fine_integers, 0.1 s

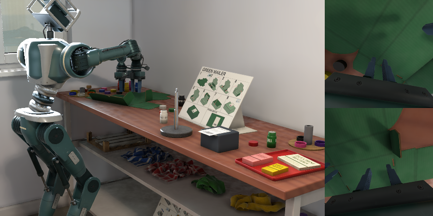R 572 -81 71, -1 0 -100, 8 -100 -1, 42. L 586 67 53, 0 0 -100, -88 -47 0, 19. Base. Camera -1303 -2071 577, 71 67 -22, 69 -73 1
57159,-8055,7122,-31337,-1322,138,4246,58596,6733,5345,26939,-16080,12,1949,0,0,0

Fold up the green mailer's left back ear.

56357,-7846,6724,-31351,-1327,146,7796,58766,7991,5753,28121,-13911,23,0,0,-3,-1
